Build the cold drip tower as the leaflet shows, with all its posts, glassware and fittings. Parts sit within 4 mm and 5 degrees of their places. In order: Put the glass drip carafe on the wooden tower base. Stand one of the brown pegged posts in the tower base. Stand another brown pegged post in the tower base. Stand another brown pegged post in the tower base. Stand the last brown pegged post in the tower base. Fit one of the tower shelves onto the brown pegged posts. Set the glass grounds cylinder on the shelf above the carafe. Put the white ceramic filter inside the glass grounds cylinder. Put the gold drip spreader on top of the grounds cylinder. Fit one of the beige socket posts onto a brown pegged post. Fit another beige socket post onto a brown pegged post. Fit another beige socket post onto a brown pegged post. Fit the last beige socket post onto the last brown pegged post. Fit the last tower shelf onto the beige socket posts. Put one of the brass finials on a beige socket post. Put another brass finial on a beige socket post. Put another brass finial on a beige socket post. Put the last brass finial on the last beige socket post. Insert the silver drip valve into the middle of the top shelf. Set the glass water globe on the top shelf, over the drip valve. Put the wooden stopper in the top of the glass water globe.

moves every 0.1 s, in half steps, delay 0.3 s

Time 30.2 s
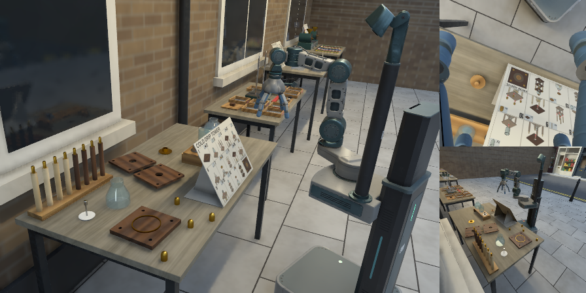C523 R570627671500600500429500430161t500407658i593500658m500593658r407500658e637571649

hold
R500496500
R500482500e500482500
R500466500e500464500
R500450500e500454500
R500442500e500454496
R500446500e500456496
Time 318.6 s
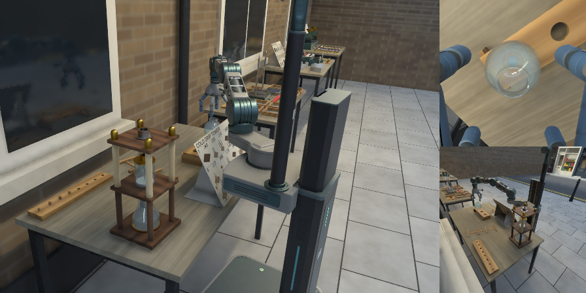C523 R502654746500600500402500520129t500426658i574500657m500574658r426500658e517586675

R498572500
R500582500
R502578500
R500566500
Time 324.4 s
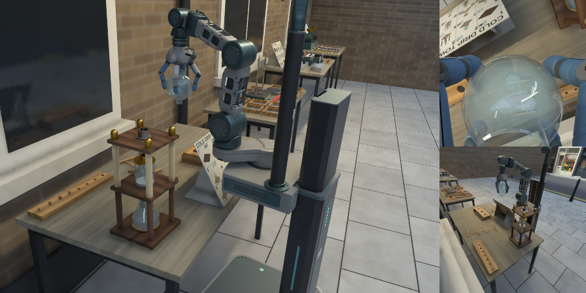C523 R463586606500600501401500512100t500441657i559500658m500560658r440500658e519548569

R467472395496496506500
R467476395496496504500
R465482393496494504500
R465488391
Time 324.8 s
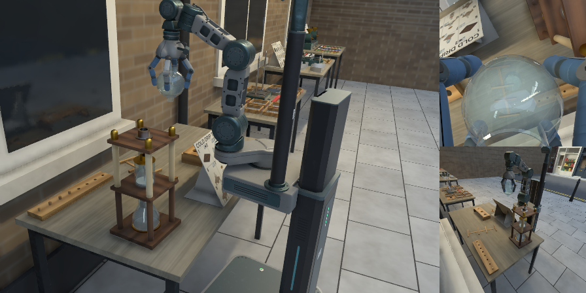C523 R456579584497600500400497509100t500441657i559500658m500560658r440500658e518548566

R465496391498496502500
R465504393498494500500
R467518395498494498500
R468532403500496496500
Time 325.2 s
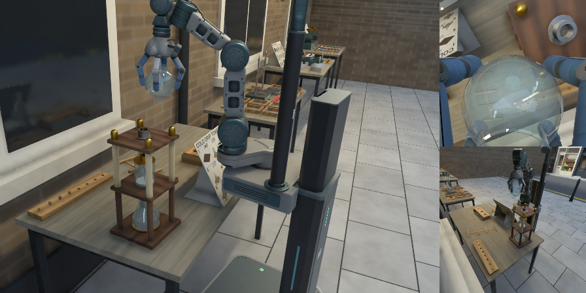C523 R449576562496600499400496507100t500441657i559500658m500560658r440500658e512548561

R476546428502496496500i480499497m501482497r518499498
R484554454502496496500i480499497m501482497r518499498
R492548479i480499497m501482498r518499498
R497534494i480499497m501482498r518499498
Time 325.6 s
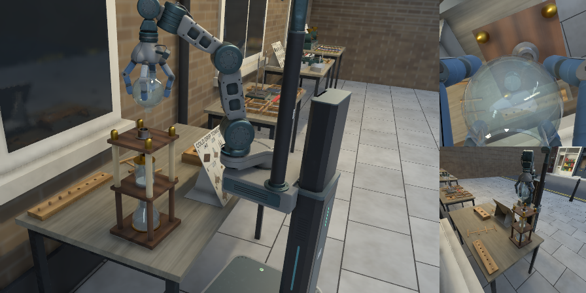C523 R443580541499600500400499503100t500441657i559500658m500560658r440500658e506550554

R500516500
Ri480499497m501482498r518499498
Ri480499497m501482498r518499498
R500500500i480499497m501482498r518499498
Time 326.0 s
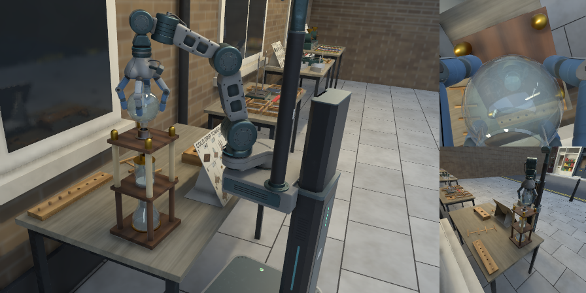C523 R441590537500600500400500502100t500441657i559500657m500560658r440500658e507550552

Ri480499497m501482498r518499498
Ri480499497m501482498r518499498
Ri480499497m501482498r518499498
R500502502i480499497m501482498r518499498e503502492
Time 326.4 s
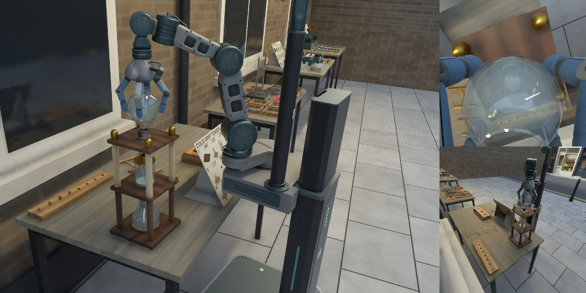C523 R441590537500600500400500502100t500441657i559500657m500560658r440500658e507550552

R500506502i480499497m501482498r518499498
R502508500i480499497m501482498r518499498
R502508502i480499497m501482498r518498498
R500510502i480498497m501482498r518498498
R500510500i480498497m502482498r518498498
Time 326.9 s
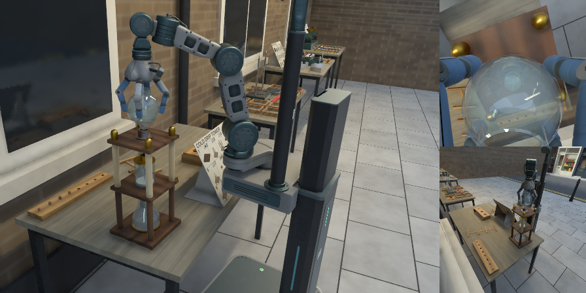C523 R441591537500600500400500502100t500441657i559500657m500560658r440500658e508550551

R500510500i480498497m502482498r518498498
R502510500i480498497m502482498r518498498
R502510500i480498497m502482498r518498498
R500510500i480498497m502482498r518498498
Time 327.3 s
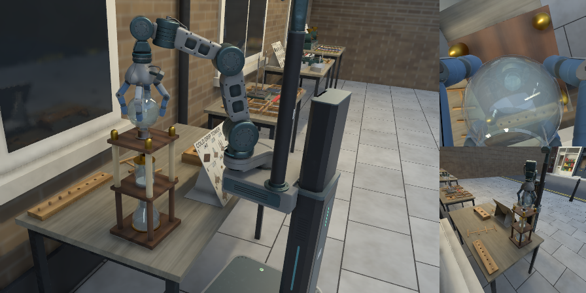C523 R441593537500600500400500502100t500441657i559500657m500560658r440500658e509550551

R500510502i480498497m502482498r518498498
R500506502i480498497m502482498r518498498
R500502500i480498497m502482498r518498498
R500498500i480498497m502482498r518498498
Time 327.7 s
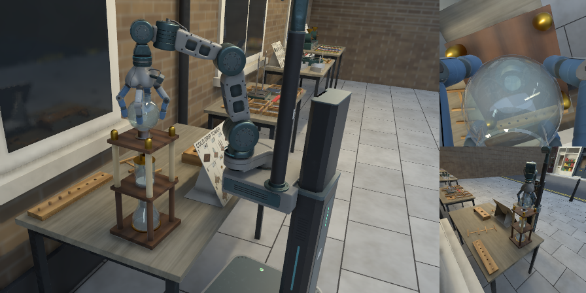C523 R441596537500600500400500502100t500441657i559500657m500560658r440500658e510550551

Ri481498497m502482498r518498498
Ri480498497m502482498r518498498
Ri480498497m502482498r518498498
Ri480498497m502482498r518498498
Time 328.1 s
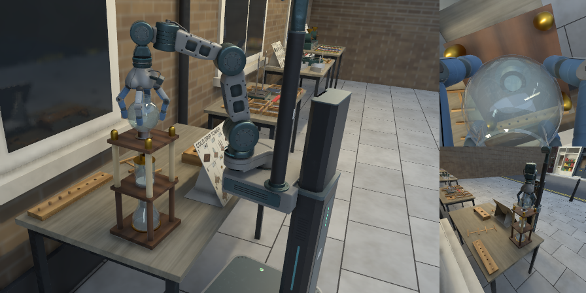C523 R441596537500600500400500502100t500441657i559500657m500560658r440500658e510550551

Ri480498497m502482498r518498498
R500500500t500506500i489499499m501490499r510499499
Rt500501500i499500500m500499500r501500500
Rt500498500i502500500m500502500r498500500
Rt500496500i504500500m500504500r496500500
Rt500491500i509500500m500509500r491500500
Rt500490500i510500500m500510500r490500500
Rt500494500i507500500m500506500r494500500
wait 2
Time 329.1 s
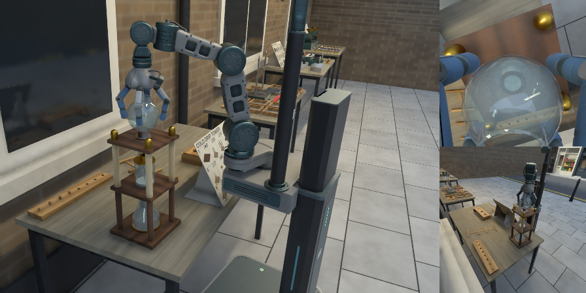C523 R441596537500600500400500502115t500433658i566500657m500567658r433500658e510550551

hold
R502482500
R502460500t500506500i494500500m500494500r505500500
R501434506t500512500i488500500m500488500r511500500
R501416514498498502500t500512500i488500500m500488500r511500500
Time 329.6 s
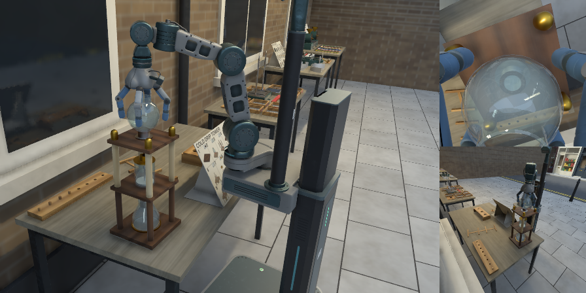C523 R441596537500600500400500502122t500429658i570500657m500570658r429500658e509550552

R501410536493498509500t500512500i488500500m500488500r511500500
R505414563489498517500t500512500i488500500m500488500r512500500
R509426585486498521500t500512500i488500500m500488500r512500500
R510440597490496521500t500512500i488500500m500488500r512500500
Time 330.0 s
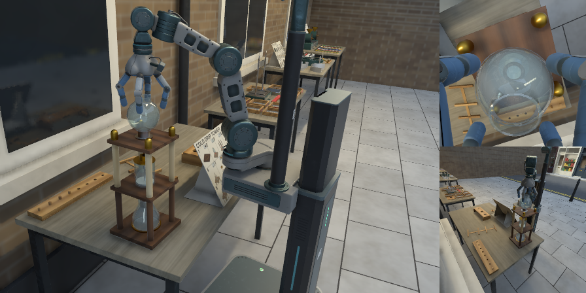C523 R441581539498600499400498501099t500441658i560500657m500559658r439500658e505550554

R507454603494496520500t500512500i488500500m500488500r512500500
R507462605498498518500t500513500i488500500m500487500r513500500
R509468607501498514500t500512500i488500500m500487500r513500500e511498539
R515474610505498512500t500506500i493500500m500494500r512500500e507498537
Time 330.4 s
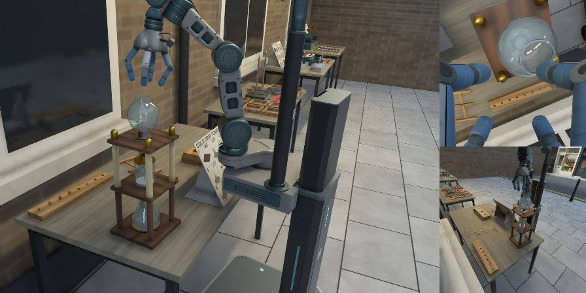C523 R443567557483598491401483500070t500457658i545500658m500545658r453500658e509548564

R519482608507498511500t500503500i495500500m500494500r506500500
R525486608509498507500t500503499i497500499m500496499r503500499
R531492607510498505500t500506498i492500497m500491497r507500497
R535496605510498503500t500501500i498500500m500499500r501500500
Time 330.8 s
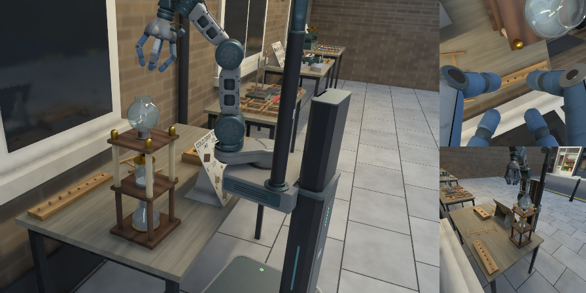C523 R445560579473596491404472498045t500469658i533500658m500533658r468500658e512548572

R541500604512498501500t500498501
R543504604512498497500t500497501r498500501
R546508602512498495500
R548510600512496495500e506500529
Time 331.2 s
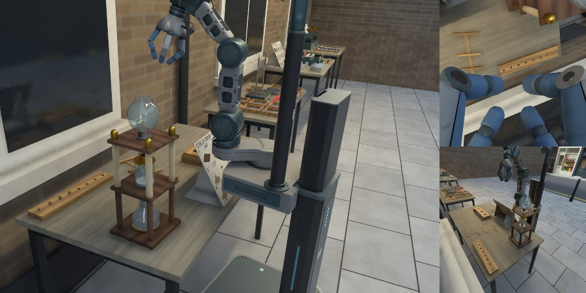C523 R451559602469595496405469494036t500473657i529500656m500528657r472500657e515548581

R550512599511496493500e506500529
R552514597509498491500e503498532
R552516599509498491500
R554518597509498491500
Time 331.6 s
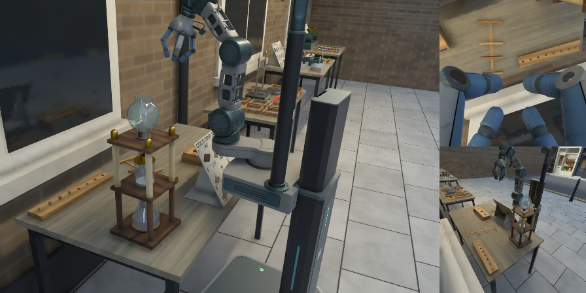C523 R461560623471596503405472489040t500471658i530500657m500529658r471500657e517548588

R556518595507496489500
R556520595505496488500
R556522595503496488500
R558522593503496486500
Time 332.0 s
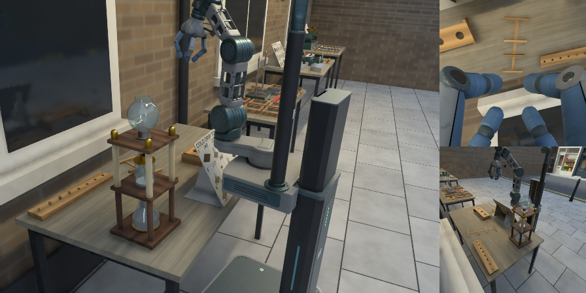C523 R473564643477597508403478485040t500471658i530500657m500529658r471500657e519548596

R559524591501496486500
R559528591499496486500
R559534591495496486500
R559536589493496485500
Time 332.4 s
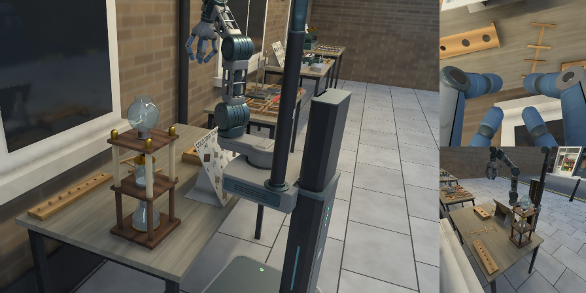C523 R485568663485599509403487481040t500471658i530500657m500529658r471500657e519548608

R559542585493496487500
R557546583493496491500e504512567
R558554577495496494500
R556560573496496496500
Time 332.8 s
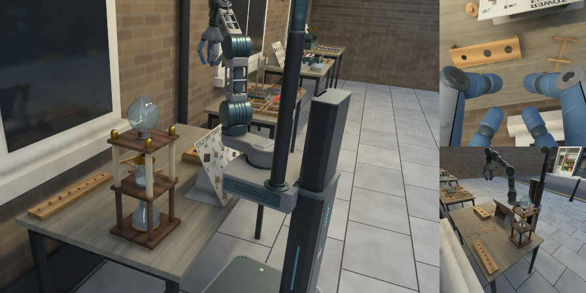C523 R498575682495600504402496479040t500471658i530500657m500529658r471500657e520549623

R557568567500494498500
R553576561502494498500
R548586548502496498500
R543592536502496498500
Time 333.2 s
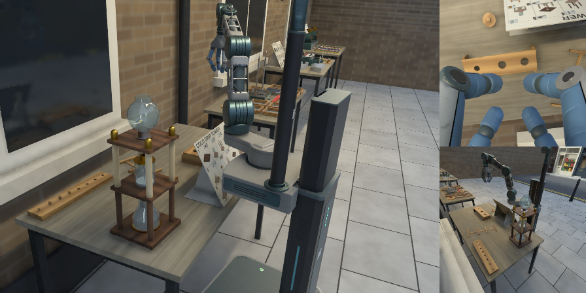C523 R510587698499600499403499475040t500471658i530500657m500529658r471500657e523551634

R538600521502496500500
R531604511502496500500
R524606500502496500500
R523608494502496500500
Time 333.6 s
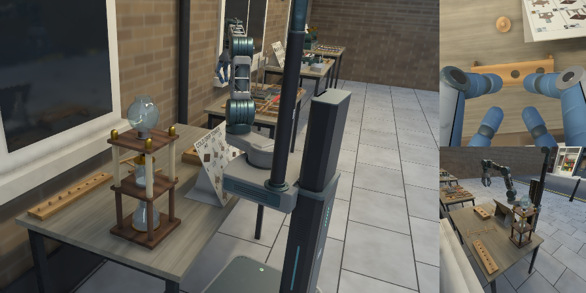C523 R520606708500600500404500472040t500471658i530500657m500529658r470500657e526552637

R523608492502496500500
R523608492500496498500
R521610494500496498500
R521610494502496500500
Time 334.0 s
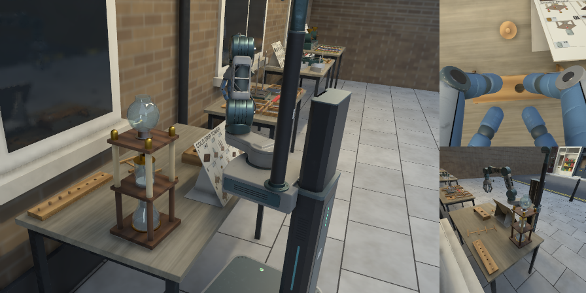C523 R526629708499600500405499469040t500471658i530500657m500529658r470500657e527552637

R523608492502496500500
R523608492502496500500
R521608494502496498500
R523608494502496498500
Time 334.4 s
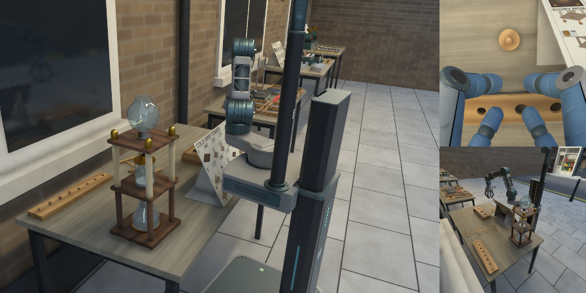C523 R531652707499600499406499466040t500471658i530500657m500529658r470500657e529555644

R523606492
R521598494500498500500
R514576495
R508550497502498500500
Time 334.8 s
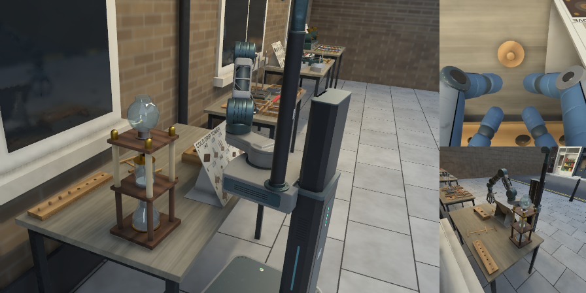C523 R535675706500600500407500463040t500471658i530500657m500529658r470500657e532561655

R504524498
hold
hold
R500500498
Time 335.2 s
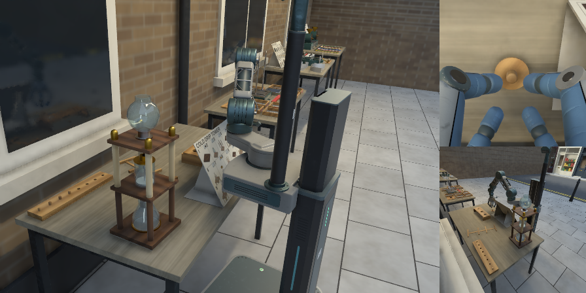C523 R538689705499600500408499462040t500471658i530500657m500529658r470500657e534567661

hold
R500506500
R500516500
R500532500
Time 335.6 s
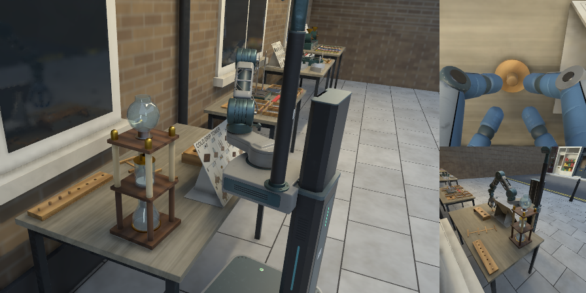C523 R539689705499600500408500462040t500471658i530500657m500529658r470500657e534567661

R502548500
R502550500
R502540500
R500524500
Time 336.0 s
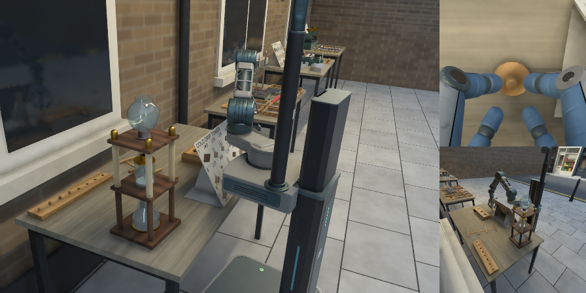C523 R539694704500600500408499462040t500471658i530500657m500529658r470500657e535570665

R500512500
R500502500
hold
Rt500505500i495500500m500495500r505500500
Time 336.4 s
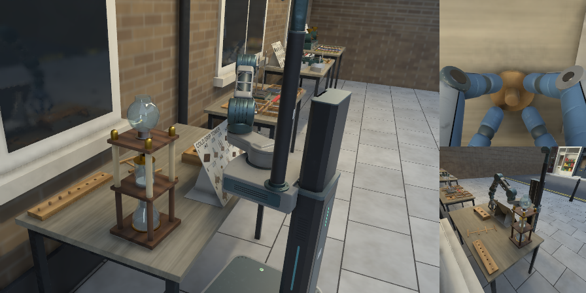C523 R539702705500600500408500462040t500471658i530500657m500529658r470500657e535574669

hold
Rt500505500i495500500m500495500r505500500
Rt500505500i495500500m500495500r505500500
Rt500505500i495500500m500495500r505500500
Rt500505500i495500500m500495500r505500500
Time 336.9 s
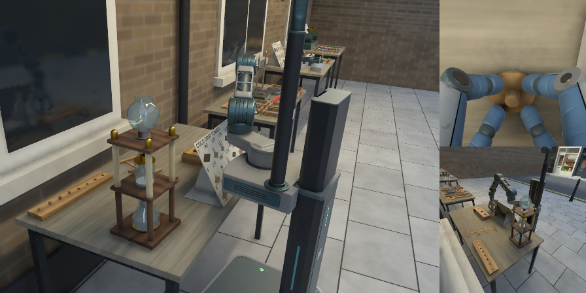C523 R539702705500600500408500462032t500475658i526500657m500526658r474500657e535574668

Rt500505500i495500500m500495500r505500500
Rt500505500i495500500m500495500r505500500
Rt500506500i495500500m500495500r505500500
Rt500503500i495500500m500494500r505500500
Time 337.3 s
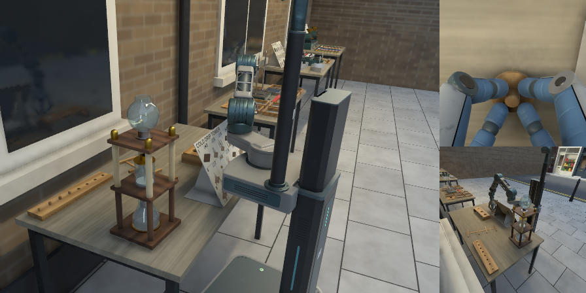C523 R539702705500600500408500462020t500481658i520500657m500520658r480500657e535574668

Rt500502499i499500499m500498499r502500499
Rt500505497i494500497m500493496r506500497
Rt500508495i490500494m500489493r511500494
Rt500509495i488500493m500486492r513500493
Ri488500494m500487493
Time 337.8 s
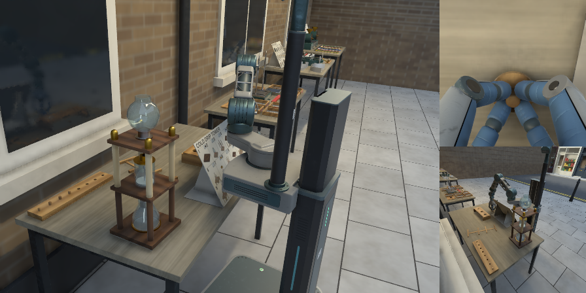C523 R539702705500600500408500462014t500484658i517500658m500517659r483500658e535574668

hold
Ri489500495
hold
hold
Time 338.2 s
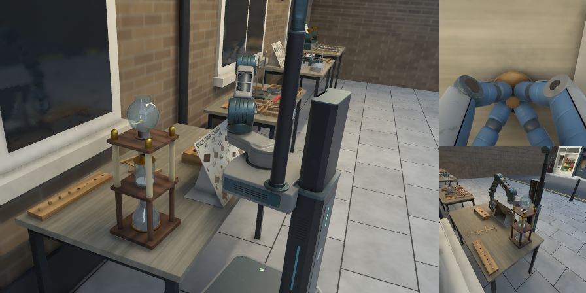C523 R539702705500600500408500462012t500485657i516500657m500516657r485500657e535574668

R500482500
R500462500
R500432500
R498410500
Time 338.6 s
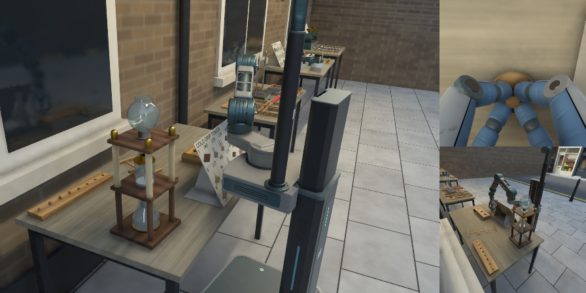C523 R539701705500600500408500462012t500485657i516500657m500516657r485500657e535573668

R496396498
R496390496498502500500
R496388496
R494388496
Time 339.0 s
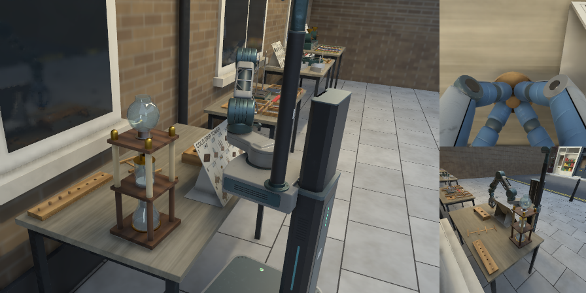C523 R538683704500600501408500462012t500485657i516500657m500516657r485500657e534563658

R491388493
R489388491
R487390487
R485390485498502500500
